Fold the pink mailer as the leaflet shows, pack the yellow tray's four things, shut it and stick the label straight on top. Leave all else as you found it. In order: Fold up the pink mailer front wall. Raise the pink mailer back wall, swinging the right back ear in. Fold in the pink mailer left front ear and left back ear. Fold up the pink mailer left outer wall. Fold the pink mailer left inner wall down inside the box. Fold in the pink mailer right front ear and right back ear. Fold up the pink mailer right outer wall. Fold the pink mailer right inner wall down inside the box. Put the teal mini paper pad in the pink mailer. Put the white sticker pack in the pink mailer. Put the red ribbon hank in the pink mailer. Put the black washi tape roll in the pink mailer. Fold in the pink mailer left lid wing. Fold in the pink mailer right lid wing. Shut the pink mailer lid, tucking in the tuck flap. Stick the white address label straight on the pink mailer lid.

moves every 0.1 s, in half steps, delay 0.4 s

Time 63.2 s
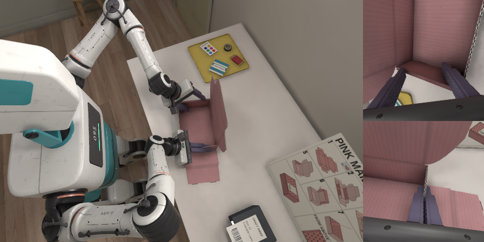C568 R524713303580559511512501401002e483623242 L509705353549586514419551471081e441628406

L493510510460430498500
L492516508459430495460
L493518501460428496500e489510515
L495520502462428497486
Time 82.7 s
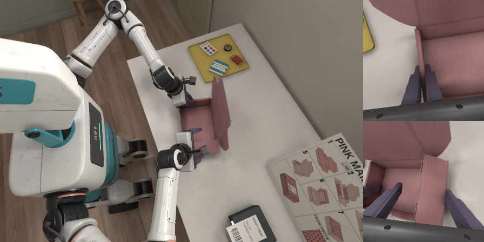C568 R512697307536580548509548413095e477631202 L506711355541591505510501401009e437636413

R501508498502500501461e498504495
R502510495494500499500
R498508504492498499484
R500512500487498499500
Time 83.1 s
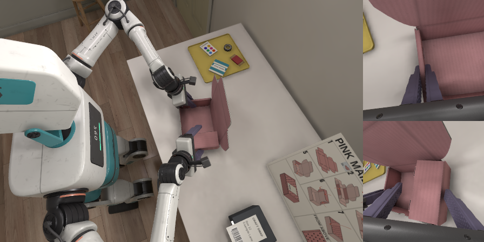C568 R511695309535571561508563423079e474637194 L506711355541591505510501401009e437636413

R499510502485498500500
R501514498478498499500
R501516494475500498491
R501516494469500497500
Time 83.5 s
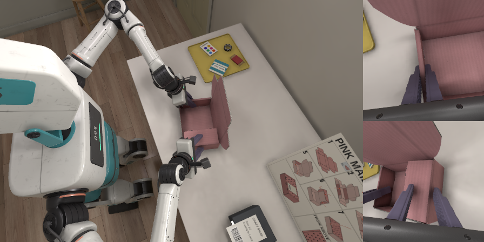C568 R512697306536575555508556418044e475635196 L507711355541591504511500401009e437636413

R500518500464500497496e517460571
R502518501462500497500e515460581
R502518501462500497495e513468584
R503520499462500497500e511474585
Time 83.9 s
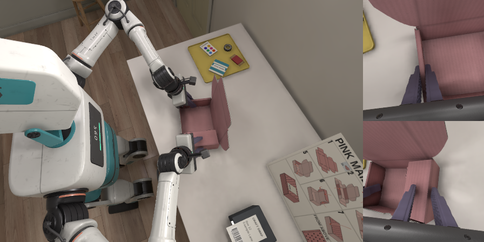C568 R512700305537584540510539408034e478629205 L507711355541591505510501401009e437635413

R502524501464500497500
R501526498478500499500
R502526496494500499514
R502520490
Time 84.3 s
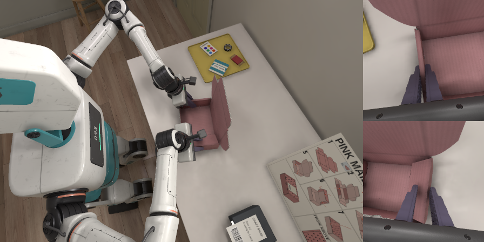C568 R512702305540591514510511401026e481621223 L507711355541591505510501401009e437635413

R503510484497494501528
R506500481481466498500
R507492484463438495540
R508490491457424494500
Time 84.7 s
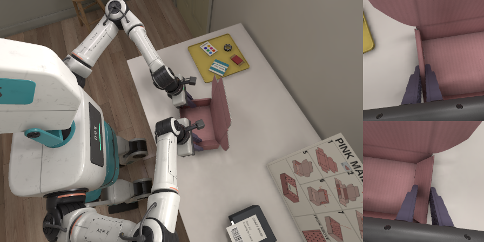C568 R512706305541591506510502401026e482621229 L507711355541591505510501401009e437635413

R511490496455422493512e494486515
R512490498454424495500e493484521
R511492500456428496500
R512494498460434498500
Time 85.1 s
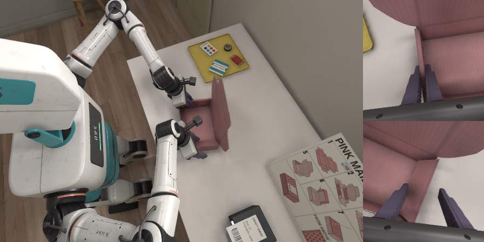C568 R513705302542591503541484410068e481621228 L506711354541591504510500401009e438635413

R511500496461442498500
R508512491472462499500
R506524487483482499500
R506532485487492499500
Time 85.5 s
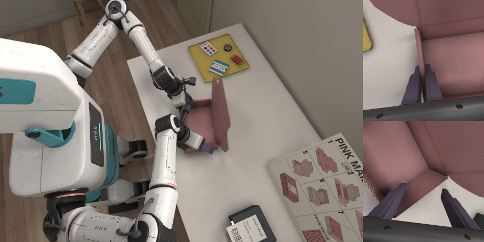C568 R515702303545589499582458461081e480618233 L506711354541591504510500400009e438636412

R505536489489492500500
R504542491491492500500
R504548491491494505500
R504546491
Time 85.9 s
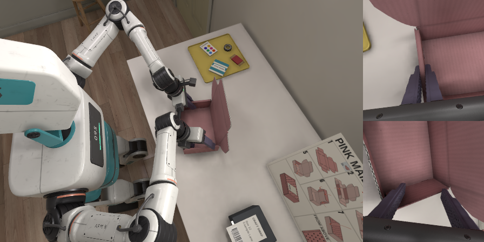C568 R515704304547588497587454482080e481619235 L506711353541591504510500400009e438636412

hold
hold
hold
R503526488
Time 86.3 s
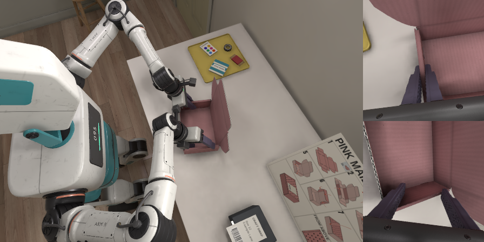C568 R515705303551586496585449488081e481619236 L506711353541591504510500401009e438636412

R502512486496498514500
R503510484
R504514482
R504522482
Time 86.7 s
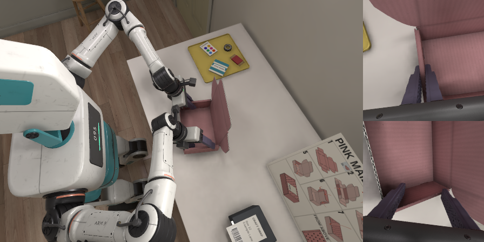C568 R515705303551586496585449488081e481619236 L506711353541591504510500401009e438636412

R504530482
R504540482e506510507
R504546482
R504546482
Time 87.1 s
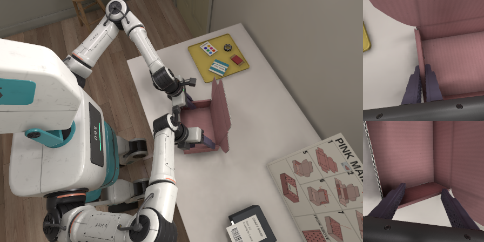C568 R515704303549587498586451489081e481619235 L506711353541591504510500401009e438636412

hold
hold
hold
L504504500500500500500
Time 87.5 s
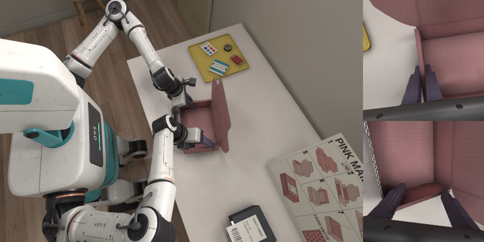C568 R515705303551586498586449489081e481618235 L506711353541591504510500401009e438636412

hold
hold
hold
L504504500500500500500
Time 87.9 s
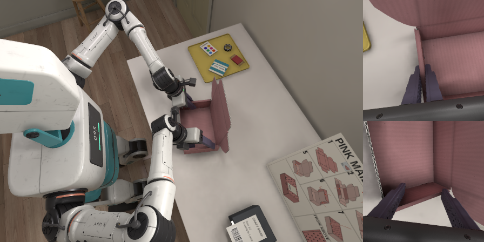C568 R515705303552585498585448490081e481618236 L506711353541591504510500401009e438636412

hold
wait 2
R502504501 L504504500500500500516
R501466512 L504498500499502502500
R499432506 L504468506501504503500
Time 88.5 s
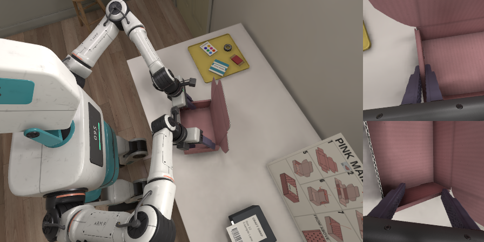C568 R516705303552585497585448490081e481618236 L506711353541591504511500401009e439636411

R491420481500500504460 L502434510502504501540
R485448450508502506500 L502420520501502498540
R486484433518504510500 L505426539501504494539
R502498435535506515500 L505446570500506489500
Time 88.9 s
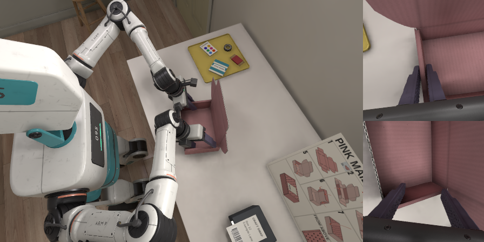C568 R516698304547588495587452490080e479616235 L507708353540592504510500400025e438634412

R521496448553508519500e472558348 L499466598500508485500e413520560
R533496455560510522500e463576355 L497476612499510482500e401532562
R535498459559510524500e458586377 L497478612498512484500e401540553
R538498464558508523500e457584403 L499478613498510484500e406542540
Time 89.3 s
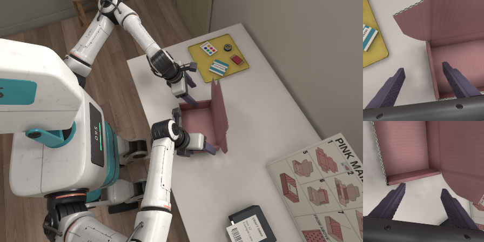C568 R514691292541591508590461481059e475617213 L508693363544590503507500400085e429632418

R539498471552502521500e466574433 L499478613501510483500
R543500486531476514500e501548483 L497476612501510483500
R546504500509448504500 L497476612501510483500
R546508514501436498500 L498478615501510483500
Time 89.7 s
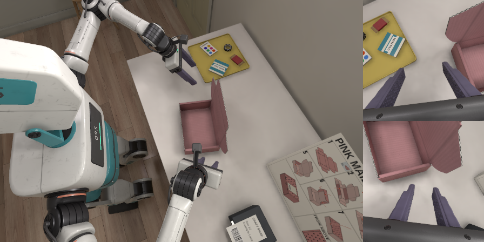C568 R521690283527584546592490463040e466635186 L507687387556583497498498400085e407640429

R540508519501438498500 L499480613501510483500
R525504513501462498500 L499476613501510483500
R509502504 L496478605500508485500
R501500498499498497500 L496486564500504489500
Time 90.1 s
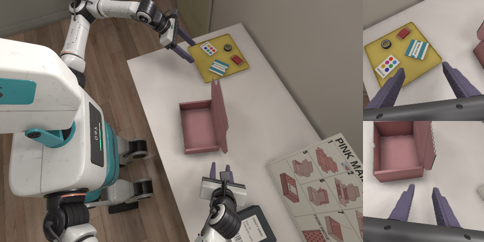C568 R531690282504578562600501493040e473643190 L506682412566575493490499400085e391648433

L500496520
hold
hold
hold
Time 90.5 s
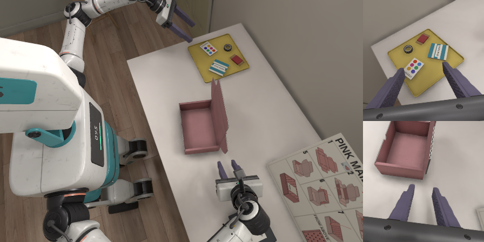C568 R534691283493578563599500510040e478644197 L506677433573568488485499401085e385652433

hold
L498498499
hold
L498498499
hold
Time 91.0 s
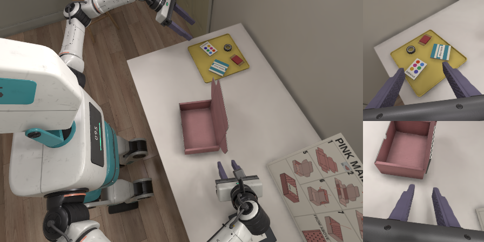C568 R534691283494578562599500511040e478644197 L506677433573567489485500401085e384652433

hold
hold
R496502535 L535530476506512516508
R492502568 L569558452511522531500
R491506581 L585570441512524538500e641448476
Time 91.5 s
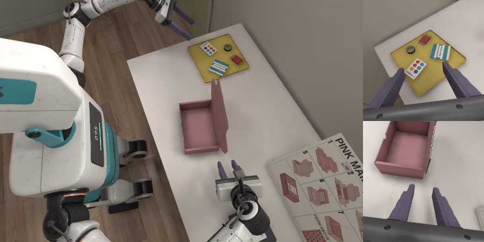C568 R534691283494578562599500511040e478644197 L506677433573567489485500401085e384652433

R490504578499502502500 L579568443513522536500
R488502578e519486547 L579562445513522534500
R490502574498500499460 L575564448513522534500
R495502546 L560550458510518526500
